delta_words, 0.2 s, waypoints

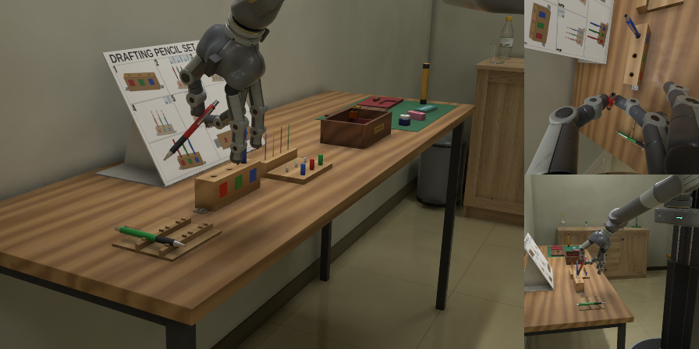R -94 225 1121, -36 80 48, 77 55 -33, 5, tips 0 -16 175, 30 95 176, 0 13 178, -30 94 176. Base. Camera 417, 0 29 96, 100 -1 0

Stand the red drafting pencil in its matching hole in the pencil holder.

R right 8 down 2 away 37 tipaway 23 ccw 26 tipright 25 close 5t500507497i500500500m500489495r500500500 B500500500
